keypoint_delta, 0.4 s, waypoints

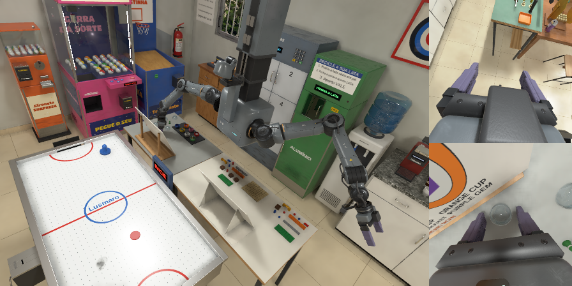R -330 1299 1829, -10 99 -4, -32 0 95, 67. L 814 869 611, 48 71 -52, -74 0 -68, 94. Base. Camera 1322, 8 60 80, 99 -13 0

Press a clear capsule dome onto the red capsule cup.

R500506500491500528510500473 L500500500 B500500500
